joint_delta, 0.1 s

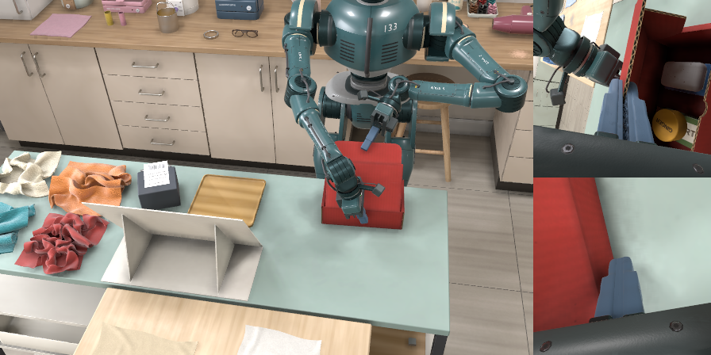R joints 82 -6 -103 28 117 -74 -62, 584 31 55, -12 32 -94, 99 3 -12, 0. L joints 81 37 -98 136 12 -74 10, 437 20 198, 80 -40 -46, -50 -2 -86, 2. Torso joints 388. Base. Camera 1784 63 1273, -73 -19 -66, -19 98 -6

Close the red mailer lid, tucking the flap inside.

R500495502491503481496500 L467495467500368480506498
